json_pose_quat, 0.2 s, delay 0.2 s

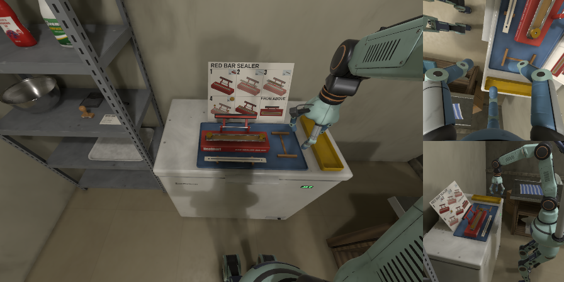R 408 -105 240, 0 0 -100, 94 -34 0, 67, tips 0 -48 147, 33 19 147, -33 19 147. Base. Head 0 52. Camera 48 210 665, 62 0 -79, 0 -100 0
{"arm": {"position": [0.408, -0.105, 0.240], "rotation": [0.000, 0.818, 0.575, -0.001], "gripper": 0.067, "thumb": [0.000, -0.048, 0.147], "index": [0.033, 0.019, 0.147], "middle": [-0.033, 0.019, 0.147]}, "base": [0.000, 0.000, 0.000], "head": [0.000, 0.906]}

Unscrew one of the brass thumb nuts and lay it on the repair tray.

{"arm": {"position": [0.452, -0.074, 0.221], "rotation": [-0.001, 0.969, 0.247, 0.001], "gripper": 0.038, "thumb": [0.000, -0.031, 0.145], "index": [0.015, 0.009, 0.142], "middle": [-0.016, 0.008, 0.142]}}
